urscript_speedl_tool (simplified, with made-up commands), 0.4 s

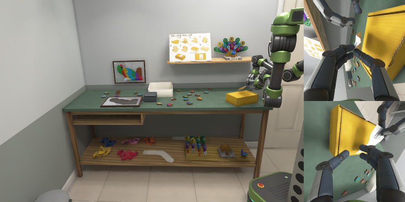R 882 549 1921, -49 80 -36, -61 -61 -51, 24, tips 0 -21 145, 12 20 147, -12 20 147. L 829 538 1827, -31 32 90, 10 95 -30, 0, tips 0 6 145, 12 -8 146, -12 -7 147. Base. Camera 703, -1 33 94, 100 4 0

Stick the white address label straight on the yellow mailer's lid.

right: speedl(in_tool([-0.026, 0.036, 0.057, 0.00, 0.00, 0.00]), a=5)
right: rq_move(207)
right: set_thumb([0.000, 0.000, 0.000])
right: set_index([0.000, 0.000, 0.000])
right: set_middle([0.000, 0.000, 0.000])
left: speedl(in_tool([0.005, 0.076, 0.031, -0.02, -0.07, 0.00]), a=5)
left: rq_move(255)
left: set_thumb([0.000, 0.000, 0.000])
left: set_index([0.000, 0.000, 0.000])
left: set_middle([0.000, 0.000, 0.000])
set_base([0.000, 0.000, 0.000])
